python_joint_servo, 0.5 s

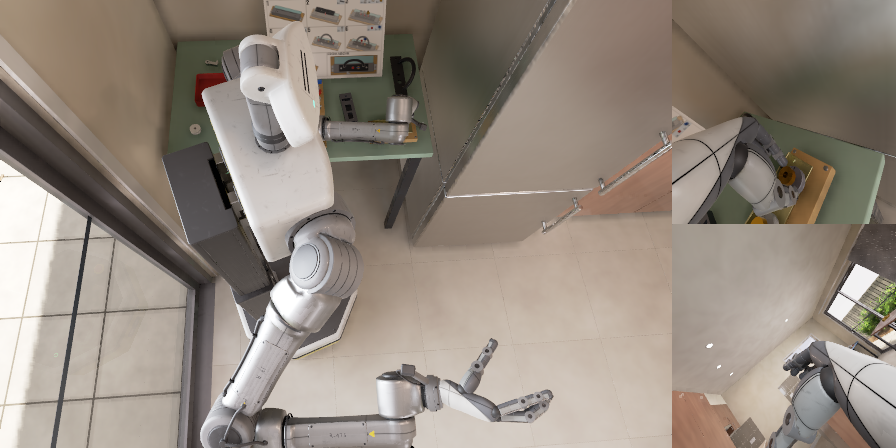R joints -52 30 43 131 -115 -12 -113, 311 -532 469, 96 24 14, 18 -91 37, 104, tips 9 -10 133, 25 112 135, 7 113 135, -11 113 131. L joints 10 15 -28 102 -17 -92 70, 559 257 60, 0 1 -100, -75 -66 0, 18, tips 15 -27 134, 16 -75 135, 7 -48 71, -11 -44 65. Torso joints 899. Base. Camera -22 -415 1263, 16 32 -93, 92 -39 2
right.servo_j([-0.900, 0.518, 0.754, 2.279, -2.005, -0.202, -1.976])
right.gripper.move(0.104)
right.move_thumb(0.009, -0.010, 0.133)
right.move_index(0.025, 0.112, 0.135)
right.move_middle(0.007, 0.113, 0.135)
right.move_ring(-0.011, 0.113, 0.131)
left.servo_j([0.169, 0.267, -0.490, 1.785, -0.302, -1.598, 1.227])
left.gripper.move(0.018)
left.move_thumb(0.015, -0.027, 0.134)
left.move_index(0.016, -0.075, 0.135)
left.move_middle(0.007, -0.048, 0.071)
left.move_ring(-0.011, -0.044, 0.065)
torso.move(0.899)
base.move(0.000, 0.000, 0.000)

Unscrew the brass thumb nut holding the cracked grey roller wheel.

right.servo_j([-0.897, 0.517, 0.755, 2.278, -2.003, -0.198, -1.978])
left.servo_j([0.203, 0.753, -0.638, 1.928, 0.477, -0.988, 0.409])
left.move_index(0.016, -0.074, 0.135)
left.move_middle(0.007, -0.047, 0.080)
left.move_ring(-0.011, -0.044, 0.071)
